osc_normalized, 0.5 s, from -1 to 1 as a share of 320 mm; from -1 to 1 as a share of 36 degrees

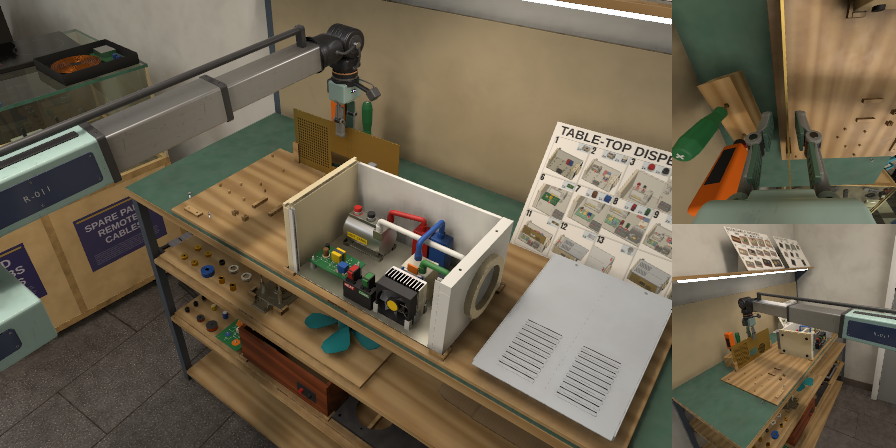R 973 -114 174, 0 0 -100, -100 1 0, 28. Base. Camera -33 -926 829, 61 52 -60, 63 -77 -2

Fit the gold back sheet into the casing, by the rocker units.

[-0.001, 0.000, -0.003, 0.000, 0.000, 0.000, 1.00, 0.000, 0.000, 0.000]
